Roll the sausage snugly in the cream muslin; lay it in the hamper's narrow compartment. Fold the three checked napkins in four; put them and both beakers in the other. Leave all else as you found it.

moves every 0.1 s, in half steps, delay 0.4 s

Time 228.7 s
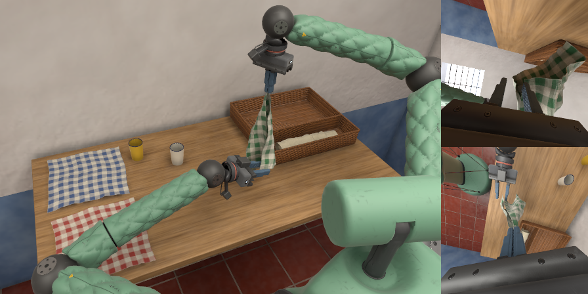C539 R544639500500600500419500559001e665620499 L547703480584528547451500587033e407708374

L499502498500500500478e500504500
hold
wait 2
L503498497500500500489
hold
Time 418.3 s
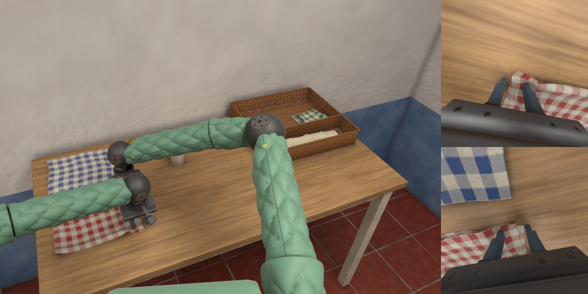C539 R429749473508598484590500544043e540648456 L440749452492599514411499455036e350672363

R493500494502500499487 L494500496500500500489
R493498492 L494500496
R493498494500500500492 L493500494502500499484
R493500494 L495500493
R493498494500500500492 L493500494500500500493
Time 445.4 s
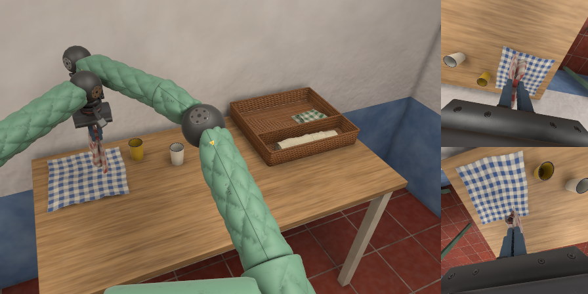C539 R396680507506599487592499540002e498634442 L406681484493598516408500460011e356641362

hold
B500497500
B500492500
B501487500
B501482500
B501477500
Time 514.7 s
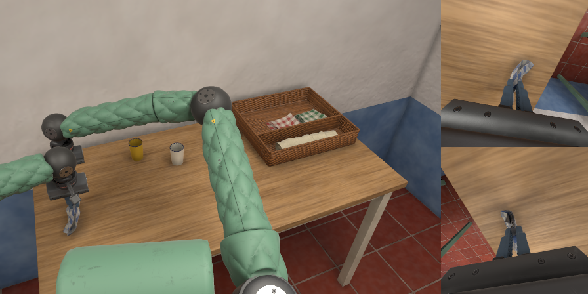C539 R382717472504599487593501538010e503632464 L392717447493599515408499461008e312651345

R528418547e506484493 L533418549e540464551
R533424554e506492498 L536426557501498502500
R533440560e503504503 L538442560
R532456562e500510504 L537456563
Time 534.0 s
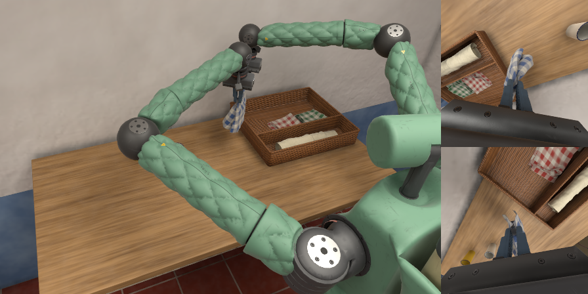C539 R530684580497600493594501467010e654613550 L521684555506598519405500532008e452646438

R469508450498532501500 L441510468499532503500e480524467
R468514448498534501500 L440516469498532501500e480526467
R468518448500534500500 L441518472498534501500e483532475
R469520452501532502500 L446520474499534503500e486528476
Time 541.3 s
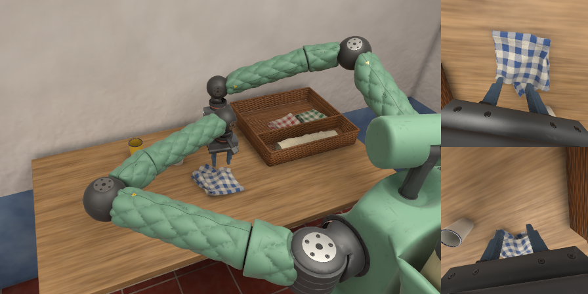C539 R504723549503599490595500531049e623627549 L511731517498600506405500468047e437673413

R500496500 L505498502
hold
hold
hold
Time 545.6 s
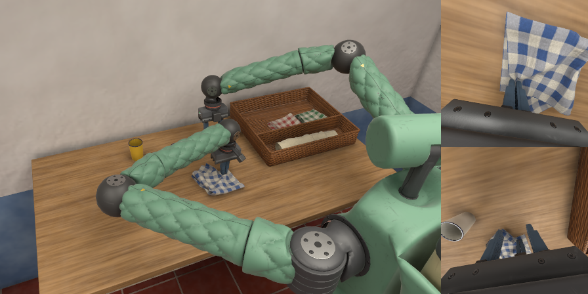C539 R501723550504599491591500542049e620629549 L513749522495600502411497455002e439680421

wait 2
R503498497 L502488495
L503472492502498499500
R505500491e487516501 L506456489504496498500e496484491
R507502486e489514500 L508448484506494500500e494480485
R510504483501498502500 L511444478506494500500e492484481
R512506478 L513448473506492500500e495484483
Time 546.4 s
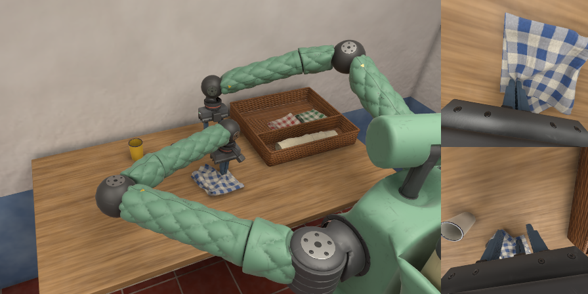C539 R501723550504599490591500542049e620629549 L512748521495600502411497455002e439680420

R515508472503498501500 L516450470507490501500
R518514465503496501500 L518452465505488502500
R520510459503496503500 L519452462505488502500
R524516458 L520462459505490502500
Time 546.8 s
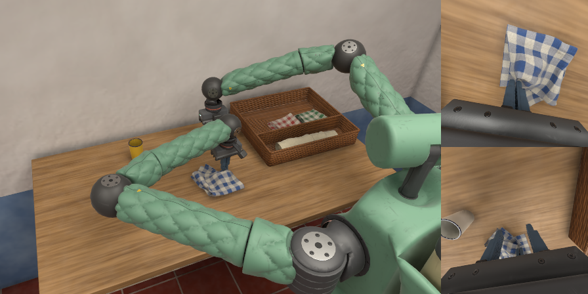C539 R502724547504600491590500543049e621628549 L514737517496600506413500451002e437674415

R523518460503496501500 L519472457505490502500
R522520463503496501500 L518480460504490500500
R519524462502496504500 L517486463504490498500
R520526464 L515488463502490499500
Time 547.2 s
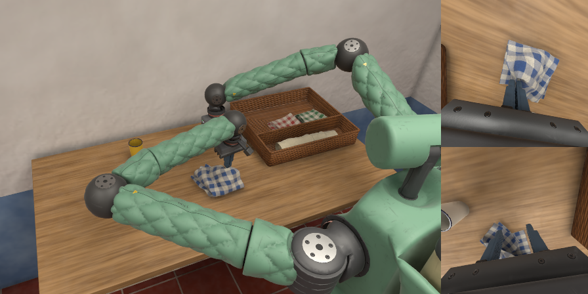C539 R506728539503600493589501545049e623627548 L517728509494599511417501444002e436670410

R519526466503498501500 L513490464503490501500
R518524471503498501500e487508499 L513492469503492501500e496498484
R516520476 L511494474503494501500e497496488
R512514482501498502500 L509496481502496499500
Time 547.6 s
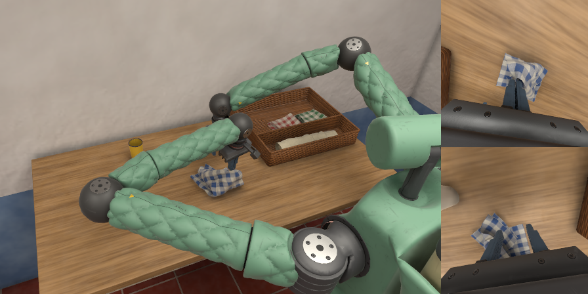C539 R509733531501600495588501548049e624626549 L520724501493599514421503438002e434669405

R507508491 L507498491
hold
hold
hold
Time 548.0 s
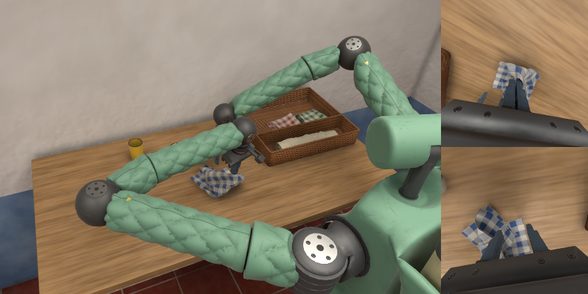C539 R512738526501600496587501548049e624626548 L522723495492598515425504434002e434668402

R503508503501500502497
R503520507502500506500
R502530506
R502532504
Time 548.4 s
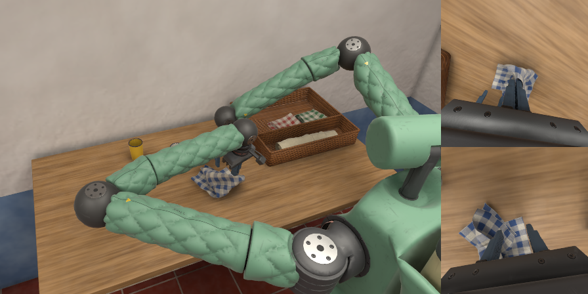C539 R513739525501600496587501549049e624626548 L522723494492599515425504434002e434668402

R502530499
R502522499
R504514498
R504508498
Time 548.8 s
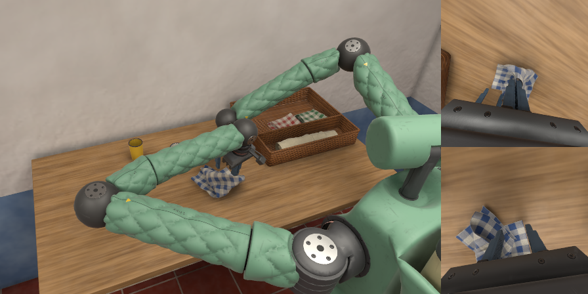C539 R513744526498600497587503549046e623629549 L522723494492599515425504434002e434668402

hold
R502502499500500500495
R499502498
R498502496500500500489
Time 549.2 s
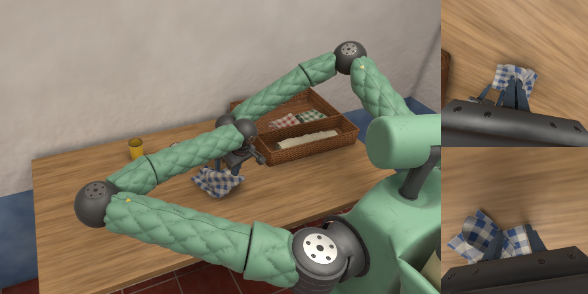C539 R513749526498600497587503549046e622631550 L522723494492599515425504434002e434668402

R496502495
R496502495500500500494
R498502494
R498502494500500500495
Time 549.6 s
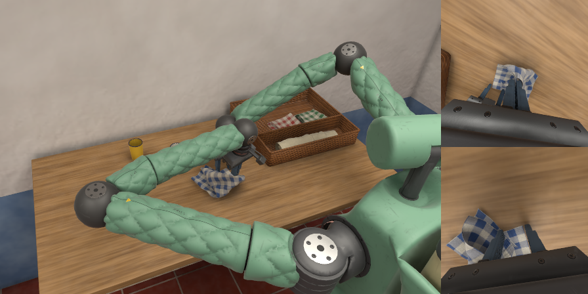C539 R512749526498600497587504549035e622631550 L522723494492599515425504434002e434668402

R496502495
R496502495500500500494
R498502494
R498502494499500503494
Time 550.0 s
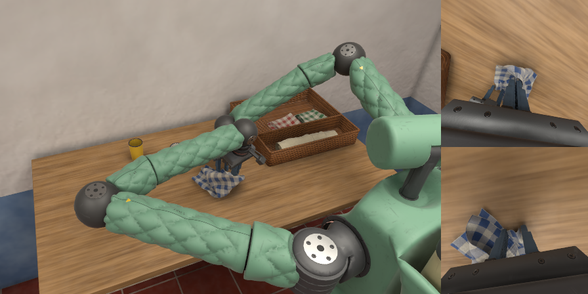C539 R511749525497600497587504549023e621632550 L522723494492599515425504434002e434668402

R498502494
R498502494500500500497
R497502493
R497502493500498500495
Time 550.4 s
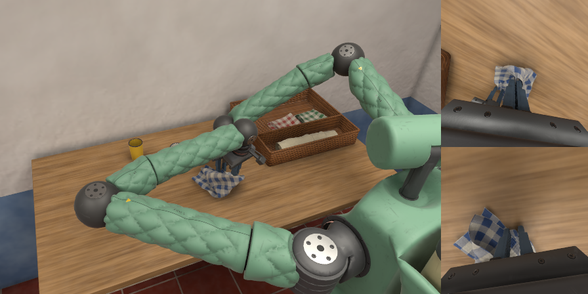C539 R510749525497600496587505549011e620632550 L522723494492599515425504434002e434668402

R498502496
R499502498
hold
hold
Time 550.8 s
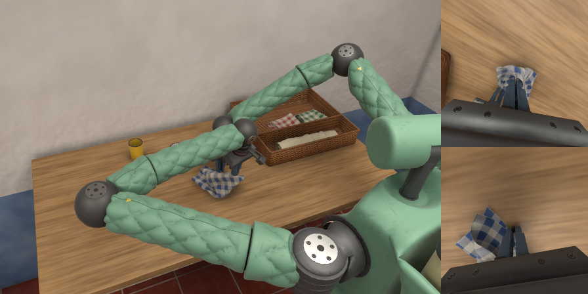C539 R509749524497600496587505549002e619633549 L522723494492599515425504434002e434668402

hold
hold
hold
R504490500500508500500 L496490495499494498500
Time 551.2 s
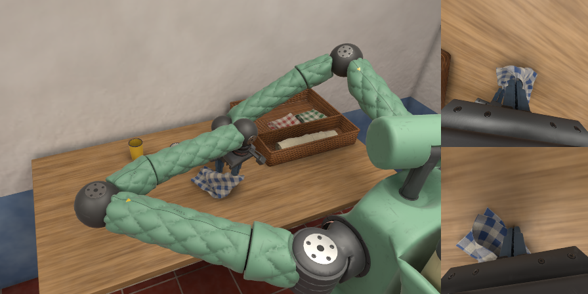C539 R508749524496600496587505549002e619633549 L522723494492599515425504434002e434668402

R504476505500516500500 L491480493500488496500
R505456507501524497500e499478492 L483472490500482494500
R507444508500530496500e499470487 L478466489499480492500
R507440508500532496500 L474462489500478489500
R506442510498532496500 L473462492500478489500
R506440510499532498500 L469462493499478492500
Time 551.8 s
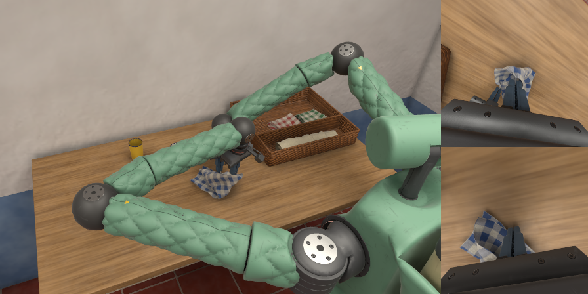C539 R508745525497600496592505540002e620629548 L520720493494599514431506428002e433667398

R508440510501532497500 L467464494499478492500
R510442504500532496500 L467462492499476492500
R510440504499534498500 L462460492497476493500
R512440504500532500500 L456460494496476495500
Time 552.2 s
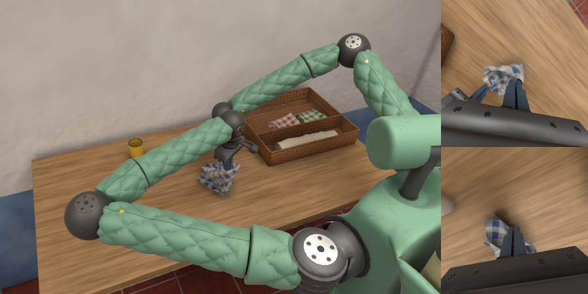C539 R509733527498600496599502517002e623620545 L513713491499599513444511418002e432666390

R513436505500532500500 L451456496497474497500
R513436505499534498500 L447454498495474498500e499486477
R513438505499534498500 L445456499495474498500
R515438505500532500500 L444456501494474496500
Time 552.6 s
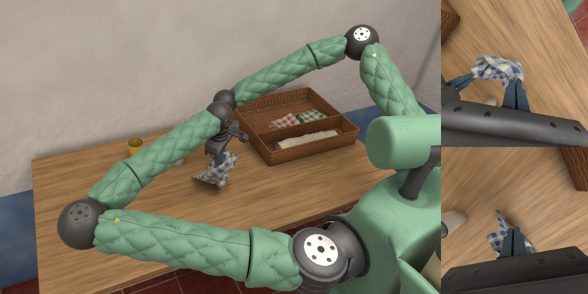C539 R511720528499600497600501492002e627612542 L504705490503599512460512409002e431665382

R514440503500532500500e509468481 L445458503494474496500
R512438504500534500500 L444458506495474498500
R512440502500534500500 L445460508495474498500
R512446502500532500500 L450462510496474500500
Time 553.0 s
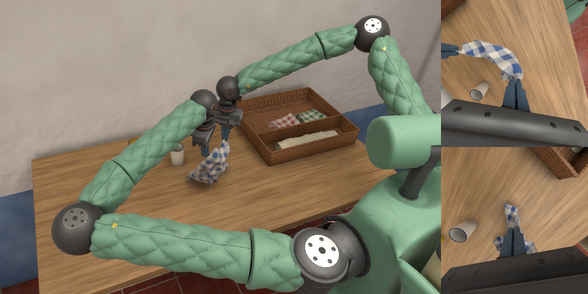C539 R513708529499600497595500468002e631603538 L492696490503600508478509403002e431662377

R511450500500532500500 L457466511496476500500
R509450501502534499500 L458466513496476502500
R509454501501532497500 L458468513496476502500
R508454499501532497500 L459468515497476503500
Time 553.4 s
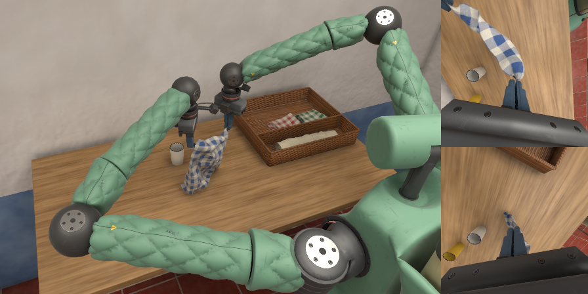C539 R515696530498600497584500446002e636594533 L480688492504600505498505400002e431660375

R510456498502532499500 L459472517497476503500e504484520
R510456498502532499500 L462472518497476503500
R510458498502530499500 L465472519497476503500
R509464496501528497500 L467476520496478502500
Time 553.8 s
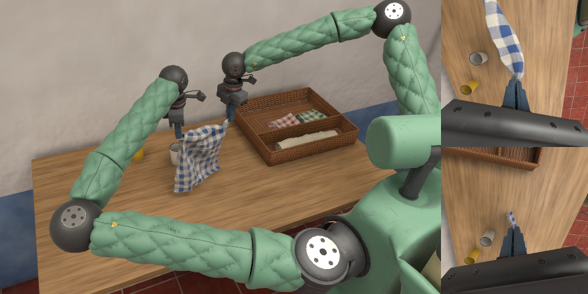C539 R517686530499600498568500427002e637587527 L470682495503600503515502401002e431657377

R507470497501526497500 L471480518496480502500
R506476498502520499500 L478484515499484503500
R506482498502514499500 L485488511499488503500
R506490500500508500500 L493492503
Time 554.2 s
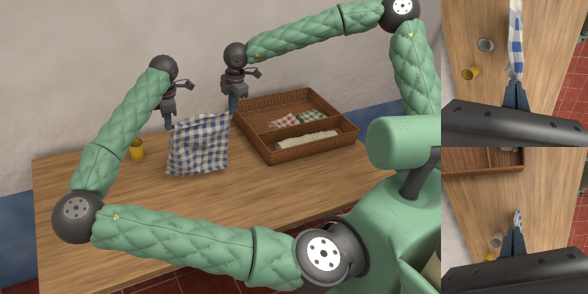C539 R518678529500600500550500413002e639580521 L462677499501600500532500405002e432654381

R506496500
hold
hold
hold
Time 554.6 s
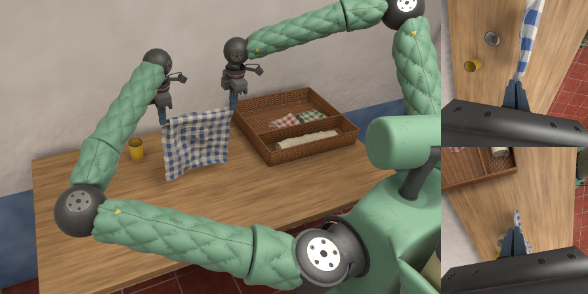C539 R518674529500600500540500408002e639578518 L458675502501600499540499409002e433653383

L501496497
hold
hold
hold
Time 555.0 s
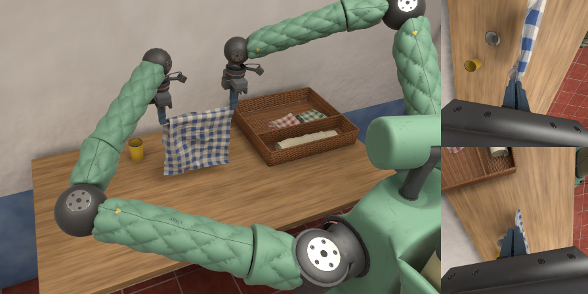C539 R518674529499600500539500408002e640578518 L458675502501600500540499409002e433653383

hold
hold
hold
hold
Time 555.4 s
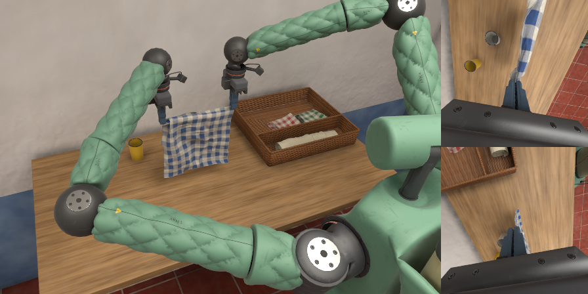C539 R518674529499600500539500408002e639578518 L458675502501600500540499409002e433653383

hold
hold
R501506513 L495504509
R496514523 L491512519
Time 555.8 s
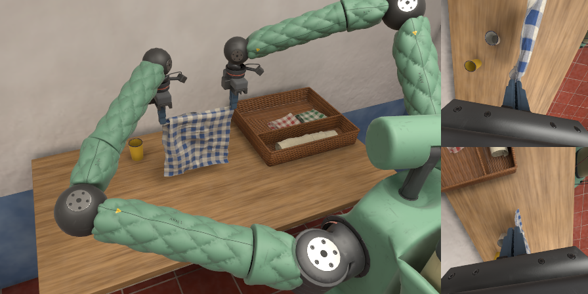C539 R518674529499600500539500408002e639578518 L458675502501600500540499409002e433653383

R494526528 L488524524
R496534521 L492532518
R506542500 L501540497
R517546478 L511546474e494520481
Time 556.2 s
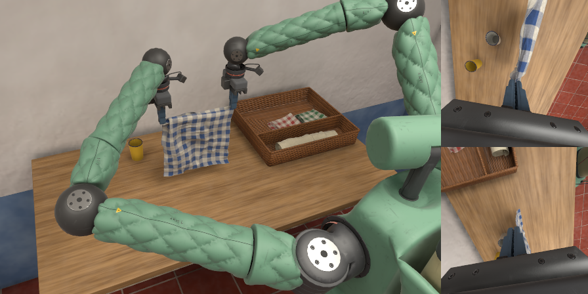C539 R517675531499600500539500408002e638579519 L457676504501600500540499409002e433653385

R525550460 L520548455
R529554449 L526552446
R532558446 L526556442
R531556448 L525554444
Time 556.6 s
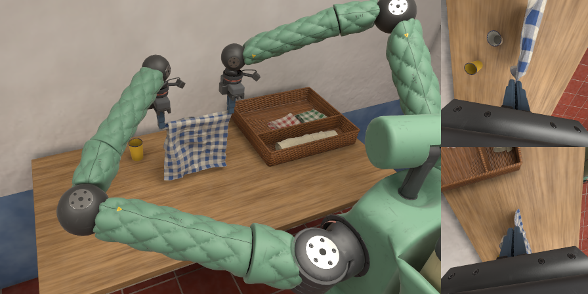C539 R517685531499600500539500408002e636581521 L457685505501600499540499409002e432656384

R532558446 L526556442
R531554444 L526554442
R534554441 L529552438e499522451
R534552441 L528550437e501520450
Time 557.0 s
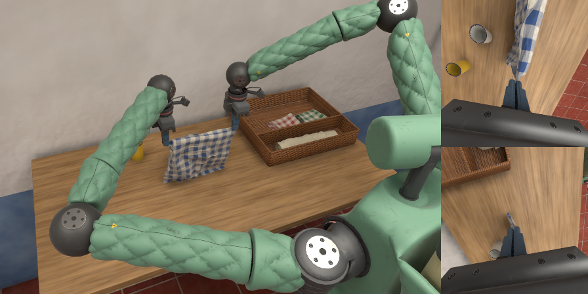C539 R522696520499600500539500408002e635580520 L462697493501600500541500409002e431662373

R534550441 L528548437e502522447
R532550441 L528548437e504526451
R533548443 L528544441e504522451
R532544446 L527542444
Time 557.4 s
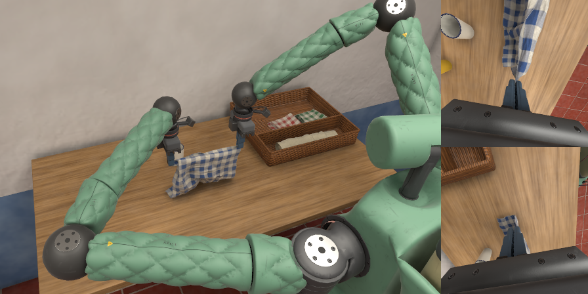C539 R528708508499600500539500408002e632579517 L467708481501600500540500409002e430666362

R529540449e453494465 L526540446
R528536452e447486450 L524536449
R526532457e451488453 L520530455
R522526465e458494461 L516524461
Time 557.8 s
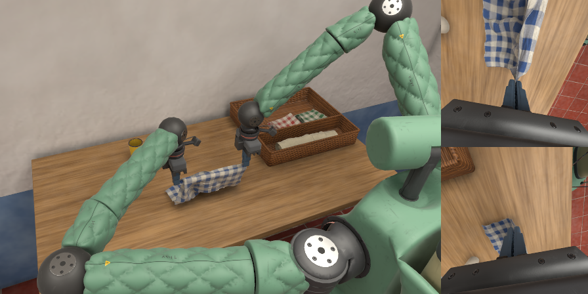C539 R533718496499600500539500408002e626578512 L472719469501600500540500409002e431670351

R518518475e465500473 L513516473
R515512483e474504485 L509510481
R511506491 L506504489
hold
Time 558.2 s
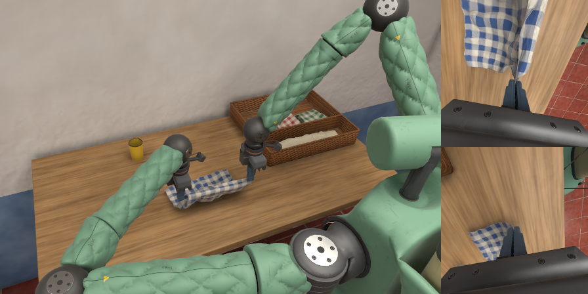C539 R537725487499600500539500408002e618573501 L476726460501600500540499409002e433673343

hold
hold
hold
R501496508498498496500 L498494505497500499500
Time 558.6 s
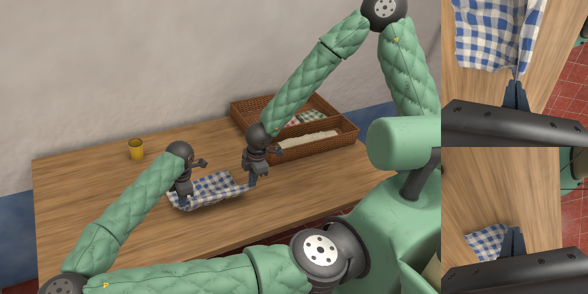C539 R538727484499600500539500408002e616572498 L478728458501600500540499409002e433674341

R495494519496498495500 L493492514493498499500
R489494531491498493500 L486494523490498497500
R487494536486496493500 L482494529487498495500
R484496539486496493500 L482496531484498493500
R484500539486498493500 L482498531485498495500
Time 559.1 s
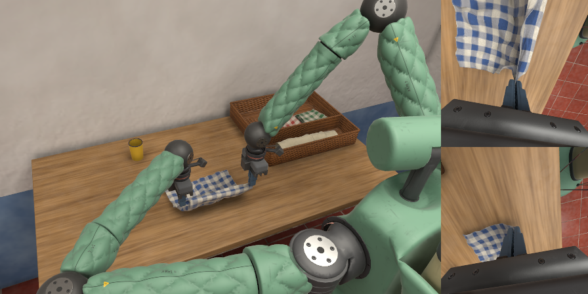C539 R537726486501600498540498408002e617574501 L477727459502600497541497409002e433673343

R483504537487498490500 L482504529487498495500
R482510540488496492500 L480508530487498495500
R482514540486496493500 L480512530487498495500e495500556
R482518540486496493500e486576562 L481516532484498493500e496500558
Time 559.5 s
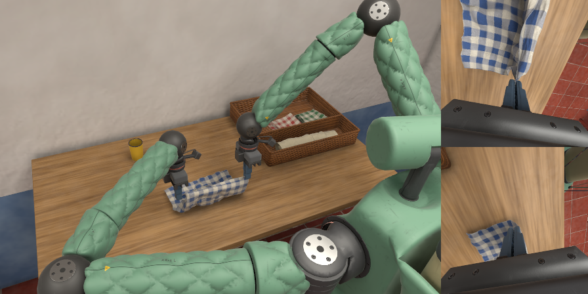C539 R533726494506599488541487410002e620583516 L473727466507599487542486411002e431673353

R484524539486496493500e481578553 L481520532485498495500
R484530541486496493500e478578546 L482524531487498495500
R484530539489496494500e474572541 L484526528487498495500
R486534534489498494500 L484530524488498496500
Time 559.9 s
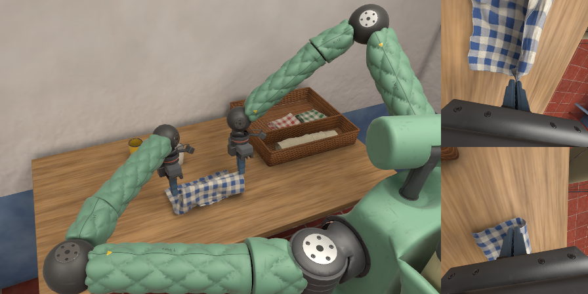C539 R528729502511597478542475412002e620595527 L468730473513597478543474413002e430673364

R489532526491498495500 L487528521490500497500
R494532522494498496500 L489528515492500497500
R498528516494498496500 L494522511495500498500
R500524511 L496520506496500500500
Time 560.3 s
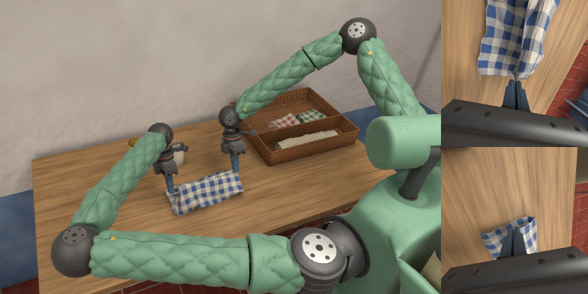C539 R523736510516594469542465416002e617608536 L465736480517593469543464417002e430674374

R501518508497498499500 L497516503
R504512505 L498510501498500501500
R505506502499498498500
L501498497
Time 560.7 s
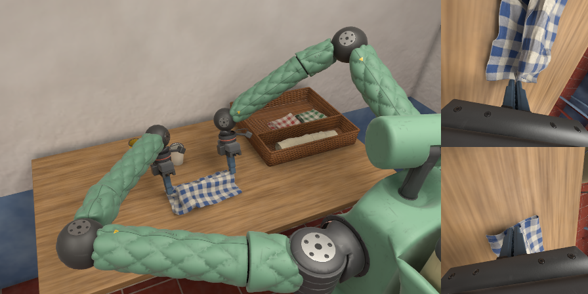C539 R521742514518592465541461418002e614615539 L463742483519592465543460419002e430677379

L501498497
hold
R505500502500498500514 L499498498498500501513
R504498505 L498494501
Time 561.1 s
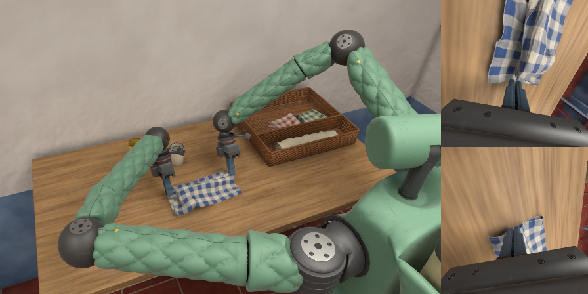C539 R521744514519591464541460418002e614617540 L463744484520591464543459419002e430677380

R501496508500498500529 L498492505500502500529
R497492510 L499490509
R496492510 L497490510
R499492507 L497492508
R500494504 L498494505
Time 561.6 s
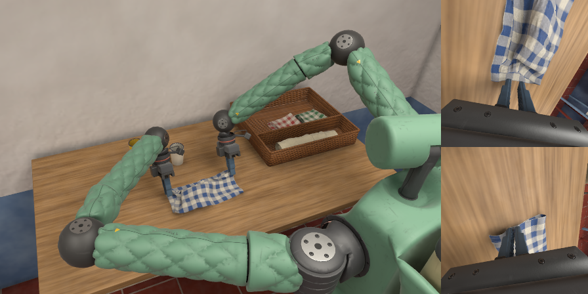C539 R521744515519591464542459419027e614618540 L462743484520591464543459420031e430677380

R497496508 L497496508
R495498513 L495496513
R491498519 L492496518
R489496522 L489496522
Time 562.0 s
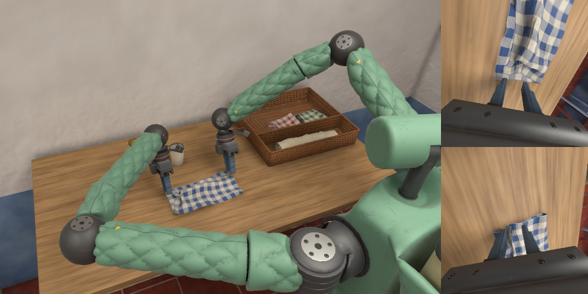C539 R520742517519591464542459419031e614618540 L461743486520591464542459419031e430677382

R489496522 L489496522
R489494522 L489492522
R491486519e486522503 L491486519e504494531
R492476516500500500504e487514499 L493476516500500500504
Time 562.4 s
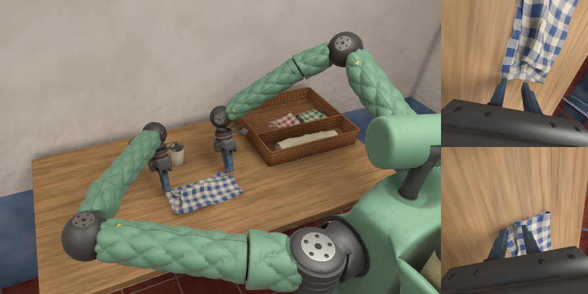C539 R518743521519591464542459419031e613620541 L459742490520591464542459419031e430677385

R496462510e492502497 L496460510
R499448503502502499511e498492494 L500448504500500500508
R504434498e504484494 L504434498
R506430493500500500506e506482493 L506430493501500502505
